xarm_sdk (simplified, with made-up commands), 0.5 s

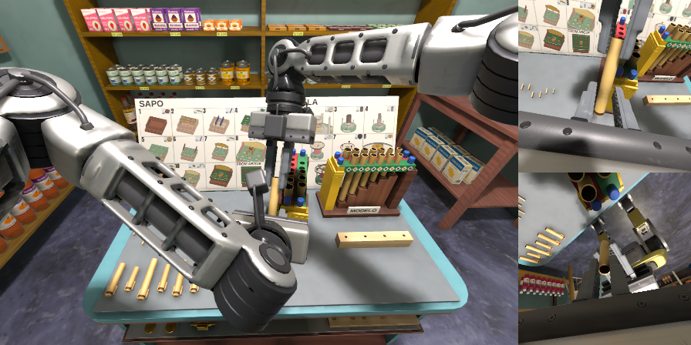R 436 -31 281, -51 11 -85, -41 -90 14, 15. L 399 -25 230, 84 -13 -52, -17 -98 -3, 24. Base. Head 0 39. Camera 126 0 551, 78 0 -63, 0 -100 0
right.set_servo_cartesian([435.9, -31.3, 281.0, 171.0, 30.4, -29.1])
right.set_gripper_position(113)
left.set_servo_cartesian([398.8, -24.5, 230.4, -177.2, -58.6, -12.4])
left.set_gripper_position(186)
base.move(0.0, 0.0, 0.0)
head.move(0.0, 38.9)

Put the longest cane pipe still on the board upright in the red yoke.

right.set_servo_cartesian([439.0, -33.1, 298.4, 173.4, 27.5, -23.5])
right.set_gripper_position(77)
left.set_servo_cartesian([382.5, -20.8, 239.6, -177.3, -58.2, -12.3])
left.set_gripper_position(182)
